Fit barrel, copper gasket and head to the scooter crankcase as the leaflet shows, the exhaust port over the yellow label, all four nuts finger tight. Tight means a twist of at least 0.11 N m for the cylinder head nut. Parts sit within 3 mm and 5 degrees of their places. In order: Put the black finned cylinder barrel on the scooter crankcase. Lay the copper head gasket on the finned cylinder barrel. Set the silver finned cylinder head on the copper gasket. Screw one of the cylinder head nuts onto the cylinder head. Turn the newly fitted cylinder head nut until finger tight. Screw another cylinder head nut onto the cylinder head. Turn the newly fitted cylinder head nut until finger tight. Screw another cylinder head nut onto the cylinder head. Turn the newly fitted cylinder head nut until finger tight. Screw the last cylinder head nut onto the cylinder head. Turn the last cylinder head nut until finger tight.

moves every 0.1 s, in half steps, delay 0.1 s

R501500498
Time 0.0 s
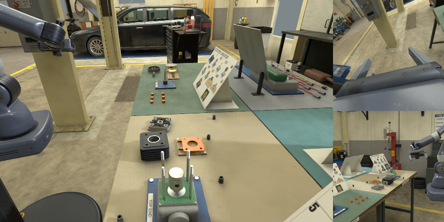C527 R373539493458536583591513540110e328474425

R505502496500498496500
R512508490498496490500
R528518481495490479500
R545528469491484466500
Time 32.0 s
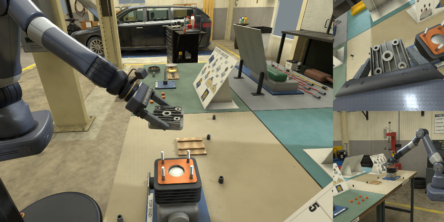C527 R501572381579561496490506401100e390490408

R514486381495490497500
R512498385495490497500
R511502396495490497500
R510506411494490499500
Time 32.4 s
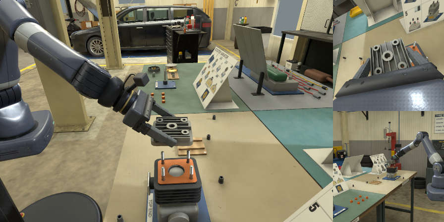C527 R505570355580560500498502400100e394498394

R504512444495494497500
R500516478
R500510496
hold
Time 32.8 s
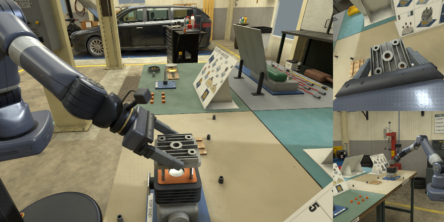C527 R506574344581559501502499400100e397504389

hold
R496494503500498500500
hold
hold
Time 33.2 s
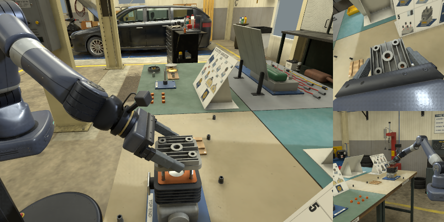C527 R506574345581559502503499400100e397504389

hold
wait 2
R495496504
hold
hold
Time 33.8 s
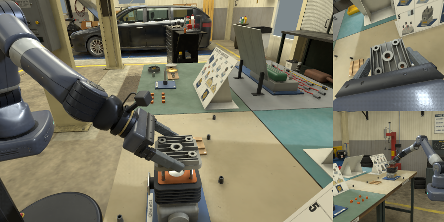C527 R506574345580559502503499400100e397503389

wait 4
R497498501
R497502501
R496506498499502502500
R496508498
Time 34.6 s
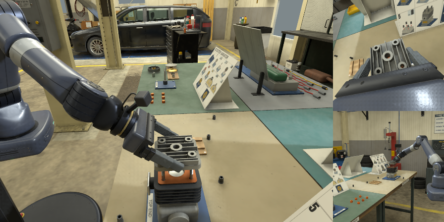C527 R506576345580560501503499400100e397504389

R497506501498500499500
R497506501
R497506501
R497508501
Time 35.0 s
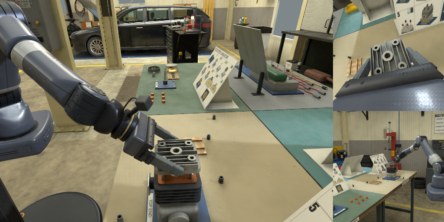C527 R506578344580560501503498400100e397505389

R497508501
R496508503
R496508503
R499508502
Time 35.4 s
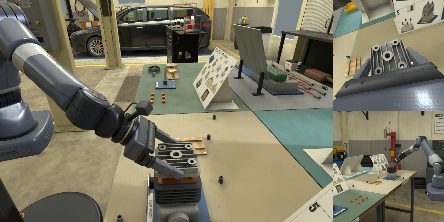C527 R506580345580560501503498400100e398506388

R499506502
R497506501
R497506501
R497508501
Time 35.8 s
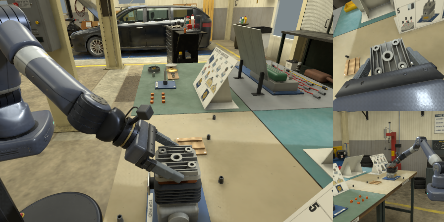C527 R506583345580560501503498400100e399507388

R497506501
R497506501
R497506501
R496508503
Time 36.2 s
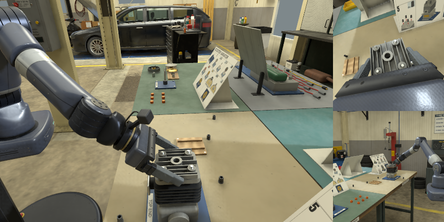C527 R506585344580560501502498400100e400508387

R496504503
hold
hold
R499500502500500500510
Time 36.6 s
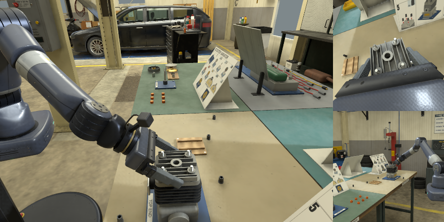C527 R506586345580560501502498400100e400508387

hold
R497500501
hold
R497496501
R499488502
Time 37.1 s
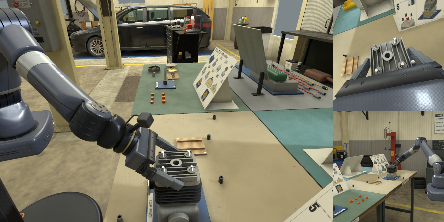C527 R506586345580560501502498400110e400508387

R499478502
R497458501
R498444499
R498438499
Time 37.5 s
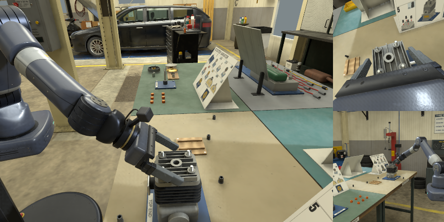C527 R506578345580560501502498400110e398505389

R497442501
R499456502
R499474502
R499486502
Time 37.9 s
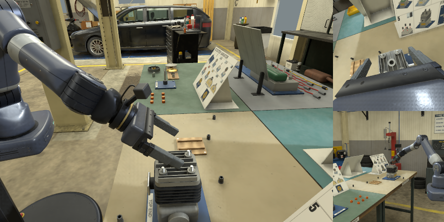C527 R506569345580560501502499400110e395502390

hold
hold
hold
B503498500
B510493500
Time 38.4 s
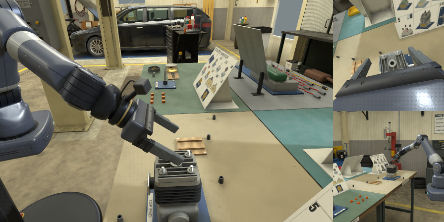C527 R506568345580560501503498400110e396502390

B521486500
B531479499
B539474499
B545470499
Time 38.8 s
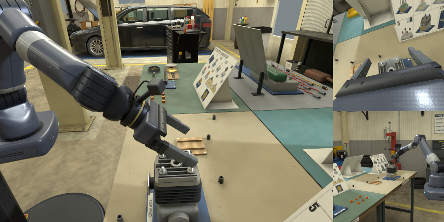C527 R520568340580560501502498400110e410502386

B549467499
B552465499
B552465499
B550466499
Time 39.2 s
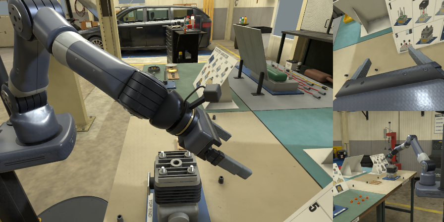C527 R546568332580560501502498400110e436502378

B545470499
B540473499
B532479500
B522485500
